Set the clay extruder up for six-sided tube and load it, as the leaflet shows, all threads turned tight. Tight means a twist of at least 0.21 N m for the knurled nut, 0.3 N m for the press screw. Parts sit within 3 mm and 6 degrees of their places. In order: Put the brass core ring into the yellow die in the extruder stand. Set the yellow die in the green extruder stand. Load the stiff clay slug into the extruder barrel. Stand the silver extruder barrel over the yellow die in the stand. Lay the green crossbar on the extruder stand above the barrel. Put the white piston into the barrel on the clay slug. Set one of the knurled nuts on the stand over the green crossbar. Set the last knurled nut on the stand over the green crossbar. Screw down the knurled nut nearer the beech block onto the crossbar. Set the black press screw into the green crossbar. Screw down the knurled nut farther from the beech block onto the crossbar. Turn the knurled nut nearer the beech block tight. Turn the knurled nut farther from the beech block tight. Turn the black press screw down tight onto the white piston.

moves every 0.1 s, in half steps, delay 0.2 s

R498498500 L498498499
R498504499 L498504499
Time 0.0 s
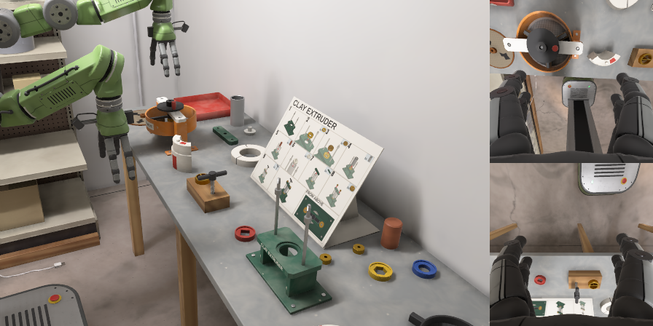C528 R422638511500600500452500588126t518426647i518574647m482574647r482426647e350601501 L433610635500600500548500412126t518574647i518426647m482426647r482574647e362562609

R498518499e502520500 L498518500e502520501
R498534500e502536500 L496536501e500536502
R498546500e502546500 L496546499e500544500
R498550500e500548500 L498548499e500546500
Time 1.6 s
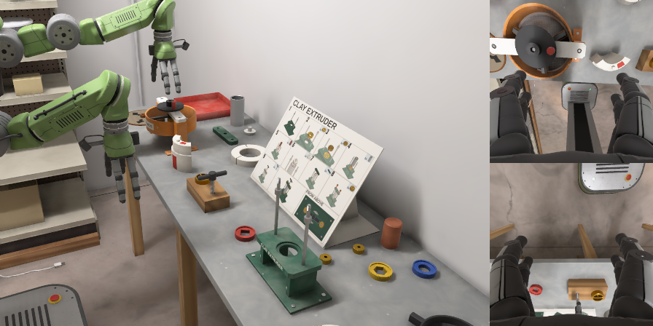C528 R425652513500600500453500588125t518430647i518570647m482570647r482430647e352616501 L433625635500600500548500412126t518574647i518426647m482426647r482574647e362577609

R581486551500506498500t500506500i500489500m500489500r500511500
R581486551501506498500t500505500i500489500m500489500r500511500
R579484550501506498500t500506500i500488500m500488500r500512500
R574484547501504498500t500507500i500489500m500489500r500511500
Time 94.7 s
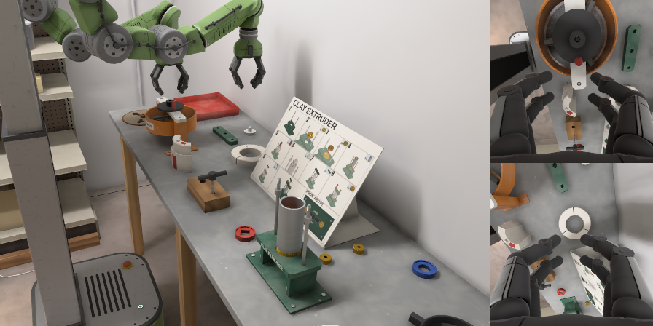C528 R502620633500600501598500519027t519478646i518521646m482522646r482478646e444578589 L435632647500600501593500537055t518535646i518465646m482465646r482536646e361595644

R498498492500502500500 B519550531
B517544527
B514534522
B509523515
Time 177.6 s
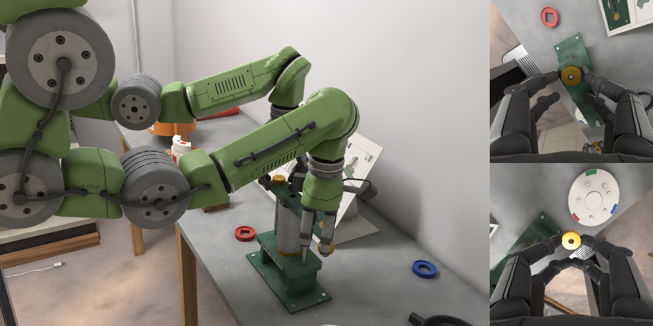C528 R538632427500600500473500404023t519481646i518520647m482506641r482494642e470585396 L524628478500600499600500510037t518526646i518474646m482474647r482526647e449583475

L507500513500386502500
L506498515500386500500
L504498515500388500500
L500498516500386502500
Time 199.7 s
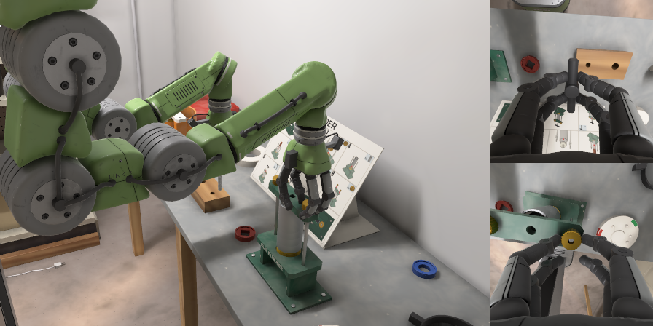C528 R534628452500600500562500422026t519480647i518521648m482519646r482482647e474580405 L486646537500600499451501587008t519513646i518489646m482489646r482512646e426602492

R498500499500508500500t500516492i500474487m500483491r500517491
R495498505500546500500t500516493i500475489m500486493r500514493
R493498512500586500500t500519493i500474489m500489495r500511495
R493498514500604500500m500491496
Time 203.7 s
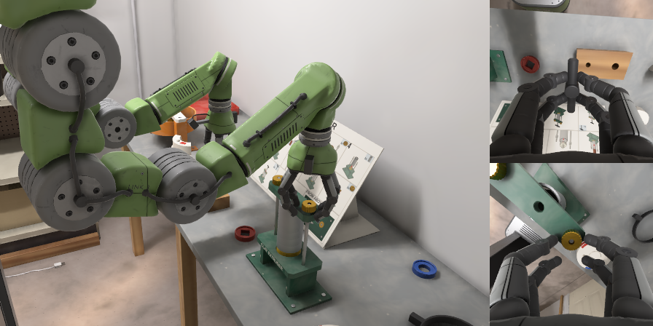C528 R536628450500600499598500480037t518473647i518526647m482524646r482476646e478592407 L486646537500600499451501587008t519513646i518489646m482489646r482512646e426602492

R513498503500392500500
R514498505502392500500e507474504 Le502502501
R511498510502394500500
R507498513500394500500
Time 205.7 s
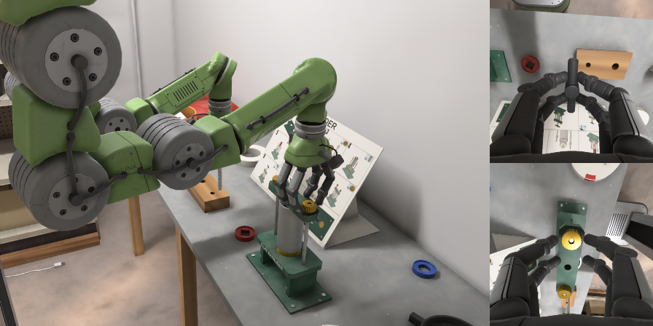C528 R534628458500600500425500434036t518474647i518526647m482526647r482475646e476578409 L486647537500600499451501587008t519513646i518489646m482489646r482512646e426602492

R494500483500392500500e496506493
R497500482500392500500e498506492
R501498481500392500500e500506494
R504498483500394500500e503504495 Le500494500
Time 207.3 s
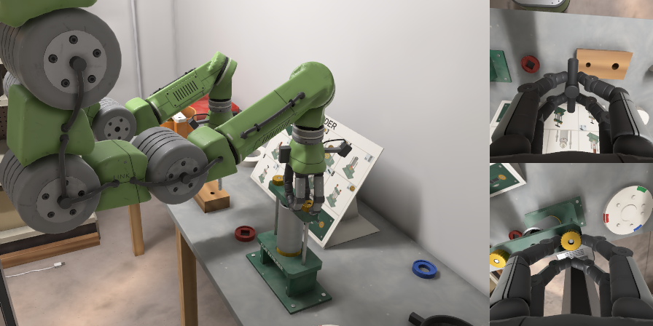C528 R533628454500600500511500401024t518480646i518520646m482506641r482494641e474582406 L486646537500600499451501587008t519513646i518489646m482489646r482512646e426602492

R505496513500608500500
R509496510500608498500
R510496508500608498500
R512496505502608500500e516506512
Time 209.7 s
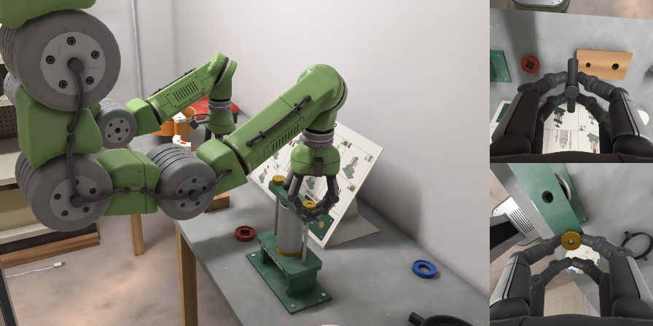C528 R537628450500600500600500491024t518480647i518520647m482506642r482494642e477589407 L486646537500600499451501587008t519513646i518489646m482489646r482512646e426602492

Rt500498500i500502500m500502500r500498500
Rt500498500i500502500m500503500r500497500
Rt500494500i500506499m500512502r500488502
Rt500497500i500504499m500514503r500486503
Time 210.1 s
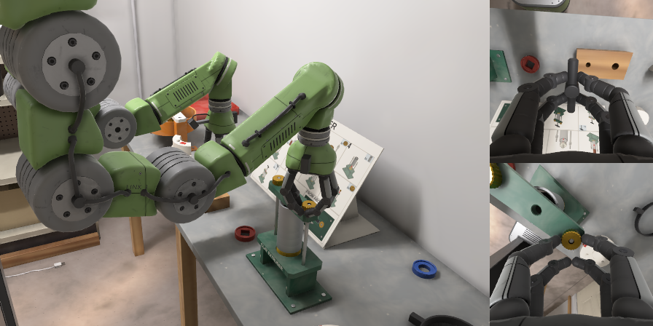C528 R536628451500600499593500464029t518478647i518523647m482508642r482492642e477591407 L486646537500600499451501587008t519513646i518489646m482489646r482512646e426602492

Ri500502499m500513503r500487503
R500500498m500509503r500491503
R503500497500476500500t501500500
R511498495500432500500m500503501r500497501
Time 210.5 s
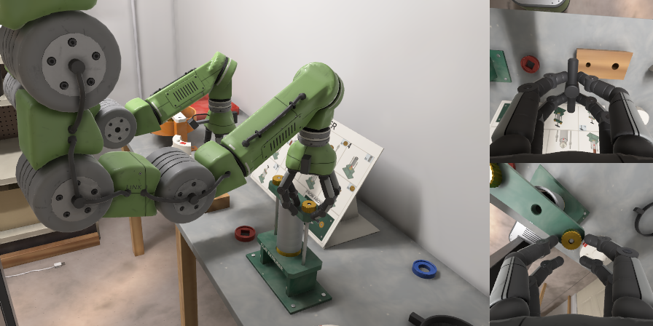C528 R536628450500600499593500464036t518474647i518526646m482522645r482478645e477591407 L486646537500600499451501587008t519513646i518489646m482489646r482512646e426602492

R515498496500402500500
R515498500500394500500
R513498503500392500500
R514498505500392500500
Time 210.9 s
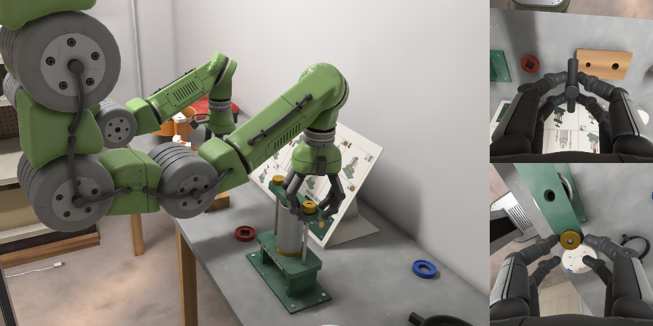C528 R538628450500600499599500517036t519474647i518526646m482525647r482475647e478589407 L486646537500600499451501587008t519513646i518489646m482489646r482512646e426602492

R511498510500394500500e510474506
R507500513500394500500
R505498513502392500500
R501500512500392500500
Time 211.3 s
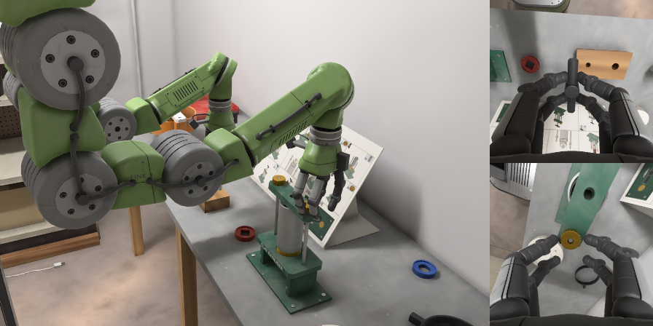C528 R541628452500600499555501584036t519474647i518526646m482526647r482474647e480584408 L486646537500600499451501587008t519513646i518489646m482489646r482512646e426601492

R499498513500394500500
R496498516500394500500
R491498515500392500500
R488498511500392500500
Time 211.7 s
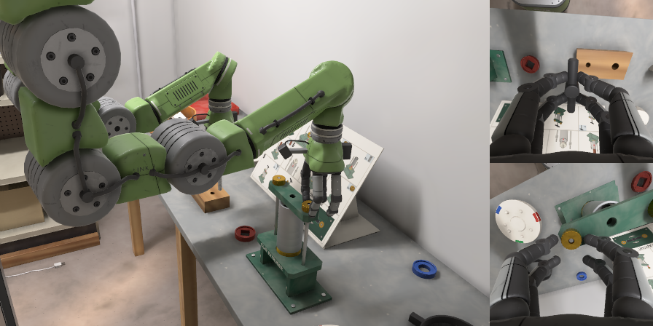C528 R542628455500600499477500597036t519474647i518526646m482526647r482474647e481580410 L486646537500600499451501587008t519513646i518489646m482489646r482512646e426601492

R486498510500392500500
R483498506500394500500
R482498503500392500500
R482500501500392502500e491500498
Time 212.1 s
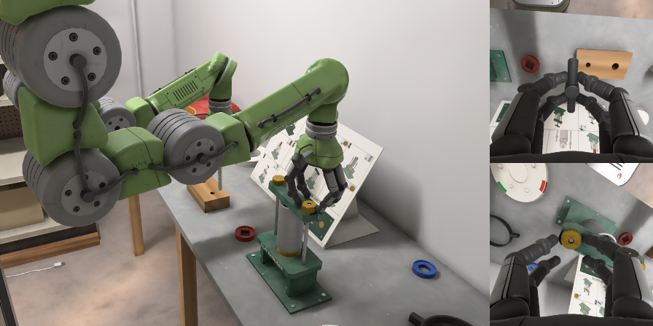C528 R540628459500600499413500549036t519474647i518526646m482526647r482474647e480576411 L486646537500600499451501587008t519513646i518489646m482489646r482512646e426601492

R483500498500392502500e493512498
R484498494500394500500e490512494
R485496491502392500500e490508492
R484500488500392500500e492514492 Le502498501
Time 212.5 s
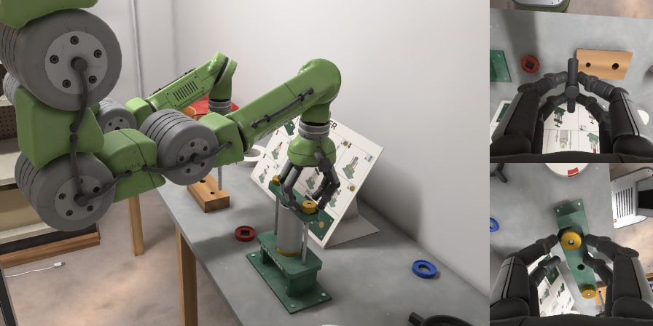C528 R536628459500600500405500470036t519474647i518526646m482526647r482474647e478576410 L486646537500600499451501587008t519513646i518489646m482489646r482512646e426602492

R488498485500392500500e492510492
R490498484500392500500e494510493 Le502496501
R494500483500394500500e496508493
R497500482500392500500e498504492
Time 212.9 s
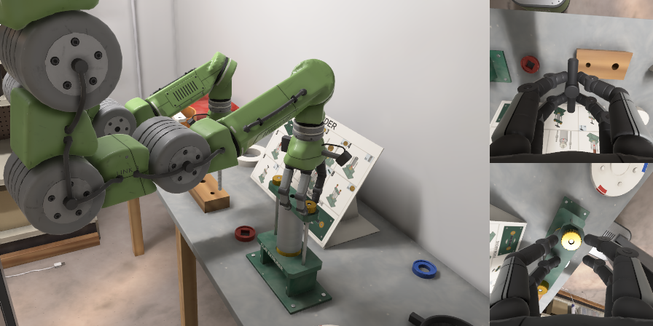C528 R533628457500600500457500410036t519474647i518526646m482526647r482474647e475579408 L486646537500600499451501587008t519513646i518489646m482489646r482512646e426602492

R501498481500392500500e500504494
R504498483500392500500e501504496
R503500487500416500500t500506500i500495501m500495500r500506500e503506497 Le502498501
R500500492500460500500t500512500i500490501m500489500r500511500e504504501
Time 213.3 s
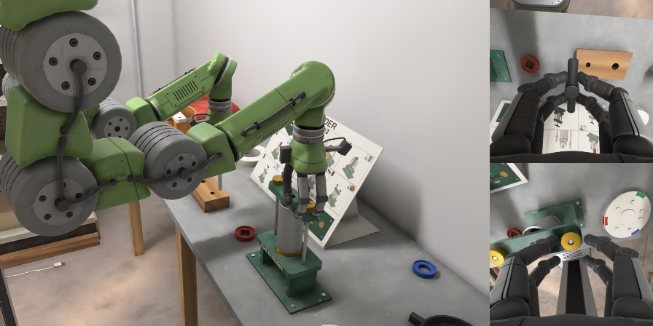C528 R534628453500600500536500407036t519474647i518526646m482526647r482474647e474580406 L486646537500600499451501587008t519513646i518489646m482489646r482512646e426601492

Rt500512500i500488500m500488500r500512500e502500501
Rt500502499i500498499m500498499r500502499
Rt500507496i500490495m500493496r500507496
R499500496500500500500t500513493i500481491m500486492r500514492 Lt500483492m500522489
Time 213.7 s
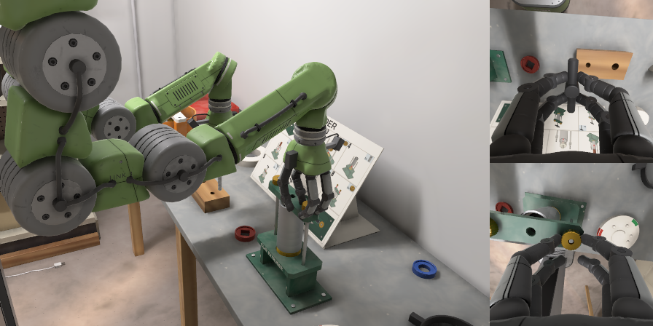C528 R534628452500600500561500421025t519480648i518521648m482516647r482484647e474581405 L486647537500600499451501587008t519513646i518489646m482489646r482512646e426601492

R500498498t500517492i500477490m500482491r500518491
Rt500519492i500476490m500484493r500516493
R496496501500524500500m500490497r500510497
R494496508500568500500m500491497
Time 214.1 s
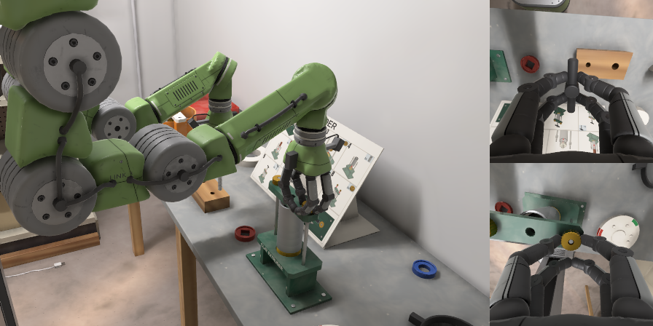C528 R534628452500600500561500421023t519480646i518520646m482506641r482494641e474581405 L486647537500600499451501587008t519513646i518489646m482489646r482512646e426601492

R495496512500598498500t500518493r500510496
R497496513500608498500
R500496515500608500500
R503496514502608500500
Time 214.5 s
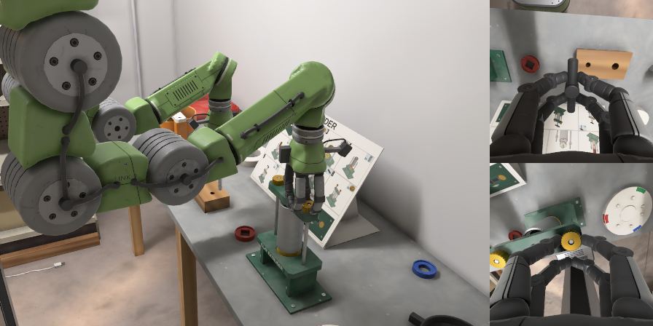C528 R533628454500600499511499401023t519481646i518520646m482506642r482495642e474583407 L486646537500600499451501587008t519513646i518489646m482489646r482512646e426601492

R505496513501608498500
R509496510500608498500
R510496508500608500500e518502512
R512496507500608500500e515494509
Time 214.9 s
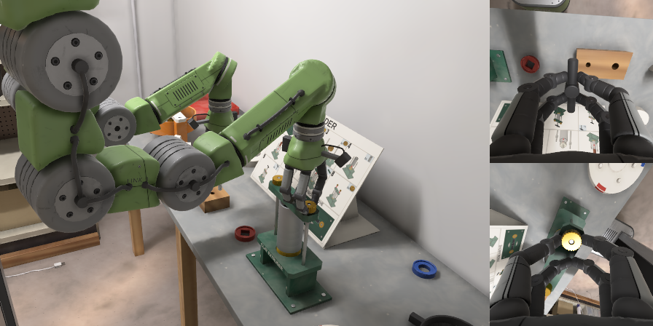C528 R534628458500600500435500424023t519481646i518520646m482506642r482495642e477587409 L486646537500600499451501587008t519513646i518489646m482489646r482512646e426601492

R513496503500608500500e515498511 Le502498501
R515496500500608498500e517502508 Le502496501
R515496496500608498500e514498505
R515496494500608500500e513500503 Le502496501
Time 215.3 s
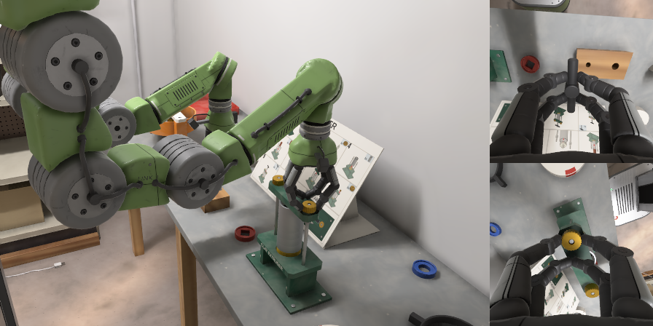C528 R537628459500600500400500496023t519481646i518520646m482506642r482495642e480588412 L486646537500600499451501587008t519513646i518489646m482489646r482512646e426601492

R512496491500608500500e513502501
R512496489500608498500e508498500
R509496485500606500500e505498497
R506496484500608500500e505498495
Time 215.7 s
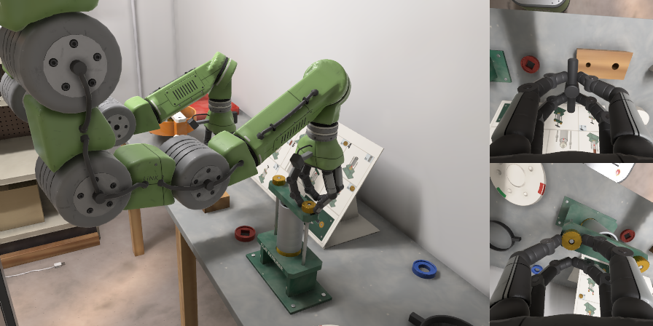C528 R541628458500600500429500570023t519481646i518520646m482506642r482495642e482588412 L486647537500600499451501587008t519513646i518489646m482489646r482512646e426600491

R504496483500608500500e500498494
R500496484500608500500e498498492
R496496485500608500500e496498493
R494496483500608500500e494498491
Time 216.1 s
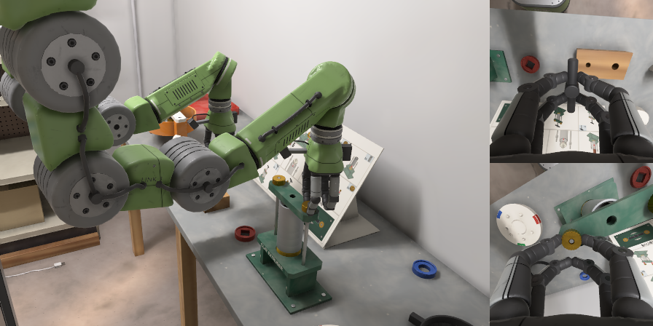C528 R542629454500600500502500600023t519481646i518520646m482506642r482495642e482588411 L486646537500600499451501587008t519513646i518489646m482489646r482512646e426600491

R492496486500608500500e491496490 Le502510501
R488496487500608500500e489494490
R487496489500608500500e490498492
R485496491500608500500
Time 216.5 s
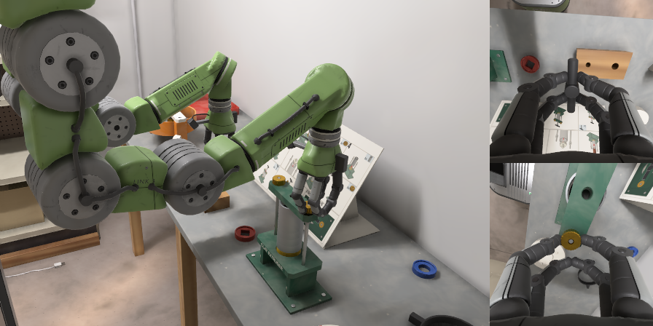C528 R540629451500600500574500567023t519480647i518520646m482506642r482495642e480588408 L486647537500600499451501587008t519513646i518489646m482489646r482512646e426601492

R483496496500608500500t500510497i500488496m500495498r500505498
R483496498500610500500t500501500i500501500m500499500r500501500
R487496499500584500500t500499500m500501500r500499500
R492496500500540500500t500499500i500502500m500502500r500498500
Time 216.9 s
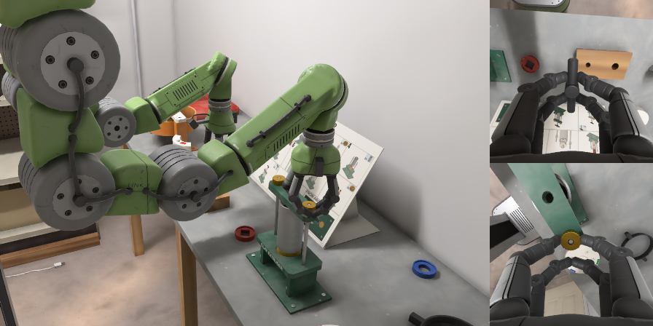C528 R537628450500600500600500491024t519480647i518520646m482506642r482494642e478590407 L486646537500600499451501587008t519513646i518489646m482489646r482512646e426601492

R496498499t500499499i500502500m500502500r500498500
Rt500499499i500503500m500503500r500497500
Rt500495499i500506500m500512502r500487502
Ri500504500m500514503r500485503
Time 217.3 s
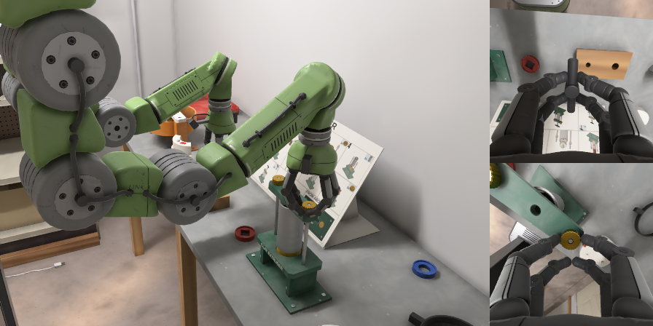C528 R536628450500600500593500464029t519477647i518522647m482508642r482492643e478592407 L486646537500600499451501587008t519513646i518489646m482489646r482512646e426601492

Rt500498500i500502500m500513503r500487503
R500500498500492500500m500508502r500492502
R503498497500454500500m500505501r500495501
R509498496500414500500m500503501
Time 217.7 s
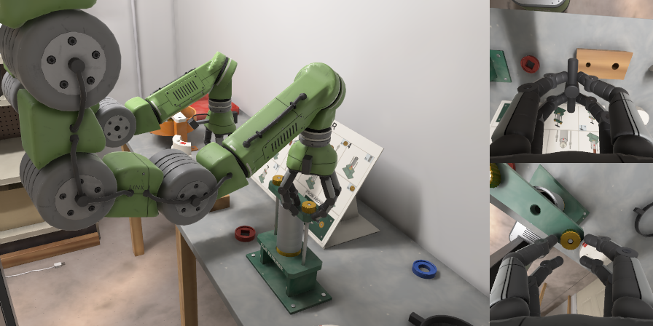C528 R536628450500600500594500465037t519473646i518526647m482522645r482478646e478592407 L486646537500600499451501587008t519513646i518489646m482489646r482512646e426601492

R514498498500394500500
R515498500500390500500
R514498505502390500500e509474504 Le502502501
R513498509502392500500e508472506 Le502504501
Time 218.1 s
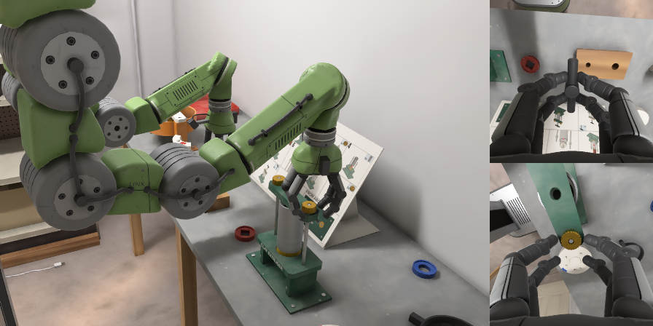C528 R539628450500600499596500529037t519474647i518526647m482526646r482475646e479590408 L486646537500600499451501587008t519513646i518489646m482489646r482512646e426601492

R509498512500392500500
R505498513500390500500
R503498514500390500500
R500498515500390500500
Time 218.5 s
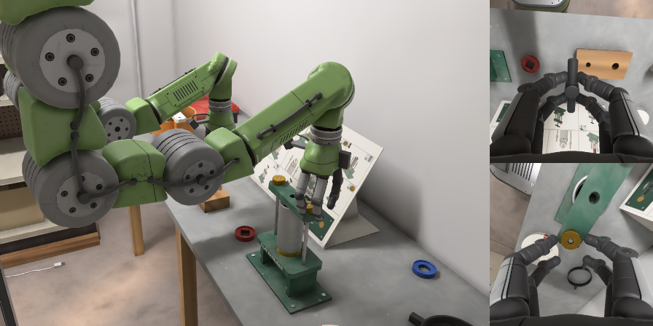C528 R541628453500600500544501590037t519474647i518526647m482526646r482474646e480584409 L486646537500600499451501587008t519513646i518489646m482489646r482512646e426602492

R495498514502392500500
R493498514502392500500
R489498513500390500500
R487498512500390500500
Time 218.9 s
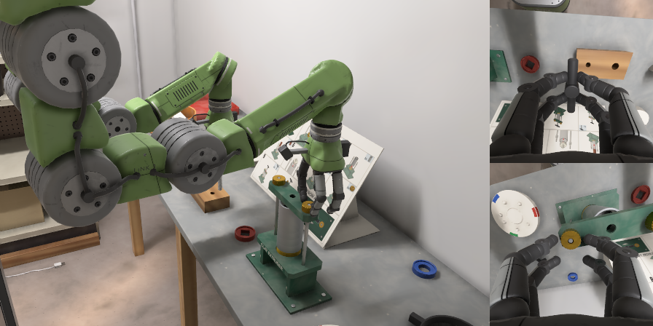C528 R541628456500600500462500593037t519474647i518526647m482526646r482474646e481580410 L486647537500600499451501587008t519513646i518489646m482489646r482512646e426602492

R486498508500390500500
R483500504500392500500
R482500501502392500500
R481498497502390500500e488506495
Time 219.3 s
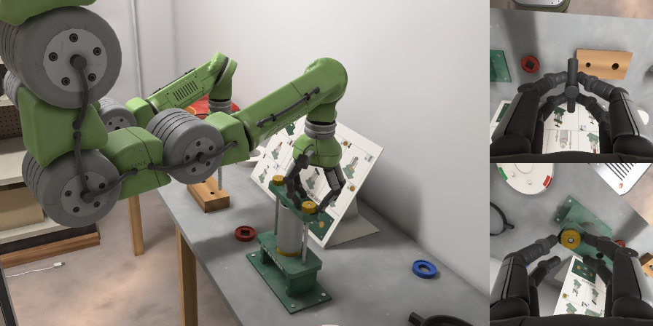C528 R539628459500600499406500534037t519474647i518526647m482526646r482474646e480576411 L486647537500600499451501587008t519513646i518489646m482489646r482512646e426602492

R482498492500390500500e491514496
R483498492500390500500e493512496
R485498489500390500500e492510494 Le502498501
R488500485500390500500e492510492
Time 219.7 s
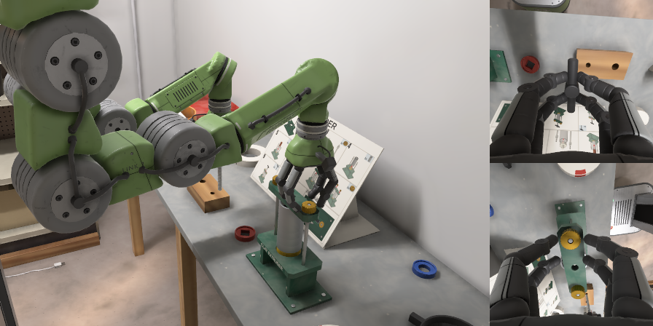C528 R535628459500600500411500454037t519474647i518526647m482526646r482474646e477577409 L486646537500600499451501587008t519513646i518489646m482489646r482512646e426602492

R490500484500390500500e494512491 Le502498501
R493500481500392500500e496514493 Le502496501
R497498480500392500500e498508492
R499498482500390500500e499500494
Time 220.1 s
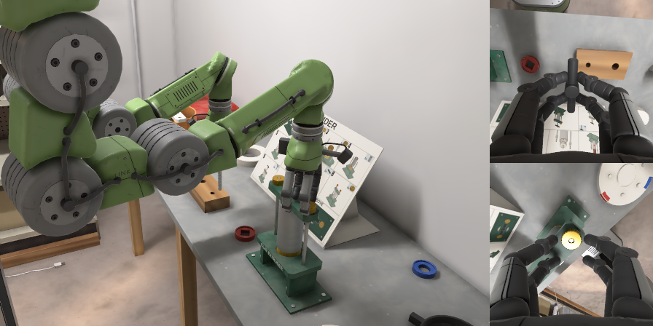C528 R533628456500600500475500403037t519474647i518526647m482526646r482474646e474579407 L486647537500600499451501587008t519513646i518489646m482489646r482512646e426602492

R504498483500388500500e501498496
R506500484500398500500t500503500i500497500m500497500r500502500e503494497
R504500491500436500500t500508500i500492500m500492500r500507500e502494500
Rt500512500i500488500m500488500r500511500
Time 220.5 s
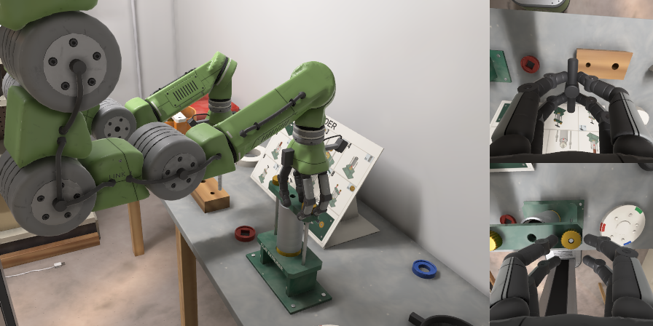C528 R534628452500600500554500416037t519474647i518526647m482526646r482474646e474580405 L486646537500600499451501587008t519513646i518489646m482489646r482512646e426602492

Rt500510500i500489500r500511500
Rt500503498i500494497m500495498r500504498
Rt500509495i500484492m500490494r500510495
Rt500515492i500475487m500483490r500516491
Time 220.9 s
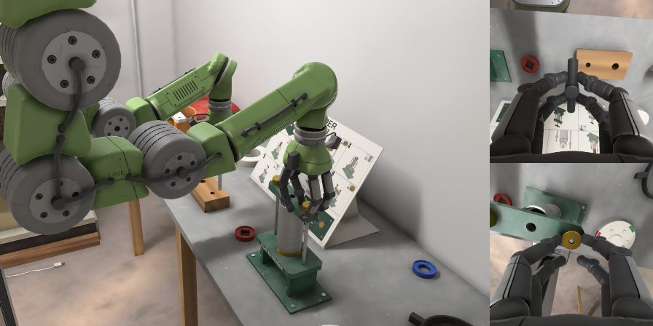C528 R534628452500600500569500427025t519480648i518521648m482515647r482485646e474579405 L486646537500600499451501587008t519513646i518489646m482489646r482512646e426601492

R498498499500500500500t500516493i500476489
R498496499500506500500t500518493i500475490m500489495r500511495
R495496503500544500500m500491497r500509497
R492498508500584498500
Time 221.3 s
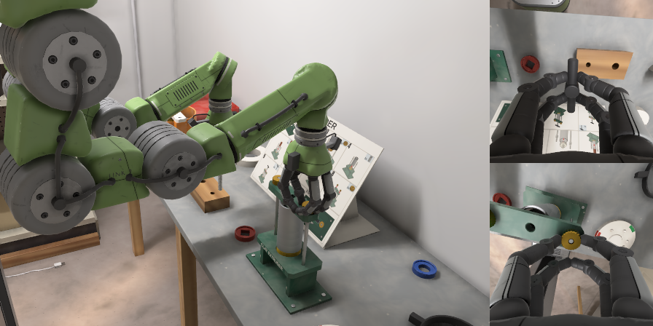C528 R534628452500600500568500427023t519480646i518520646m482505640r482493641e474579405 L486647537500600499451501587008t519513646i518489646m482489646r482512646e426601492

R491498513500600498500
R495498514500602500500
R500498515502604500500
R502498514502604500500
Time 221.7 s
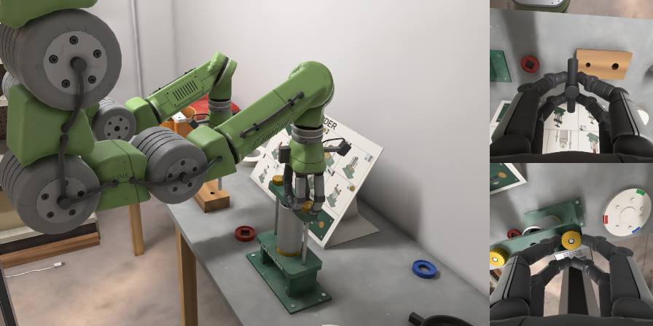C528 R533628454500600499514499401023t519481646i518520646m482505641r482494642e474582406 L486646537500600499451501587008t519513646i518489646m482489646r482512646e426601492

R503498512500604500500
R507496511500604500500
R509498510500604500500
R510498508500602500500e516506512
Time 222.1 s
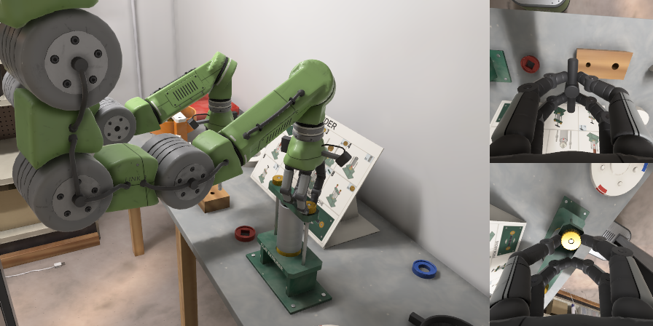C528 R534628457500600500440500420023t519481646i518520646m482505641r482494642e476586409 L486646537500600499451501587008t519513646i518489646m482489646r482512646e426601492

R512496505500602498500e513496509
R513496501500604498500e514496507
R514498498500604500500e514498505
R514496497500604500500e514502505 Le502498501
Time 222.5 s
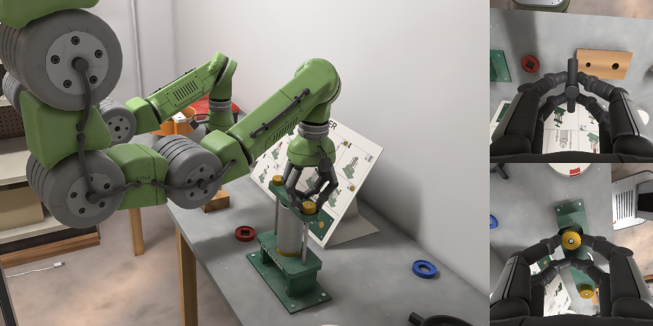C528 R537628459500600500401500486023t519481646i518520646m482505641r482494642e479588411 L486646537500600499451501587008t519513646i518489646m482489646r482512646e426601492

R513496493500602500500e511500501
R510498491500596500500e510500499
R506496492500560500500
R501496496500522498500
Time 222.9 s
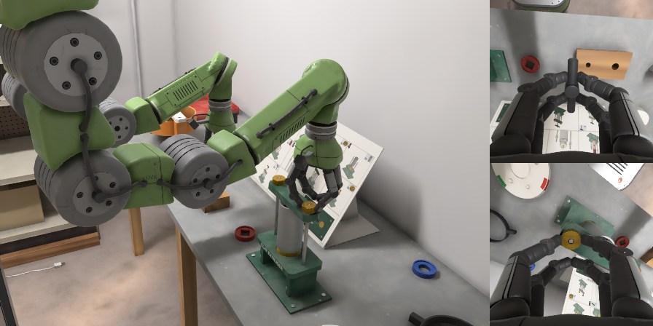C528 R540628458500600500419500559023t519481646i518520646m482505641r482494642e482588412 L486647537500600499451501587008t519513646i518489646m482489646r482512646e426601491

hold
hold
hold
hold
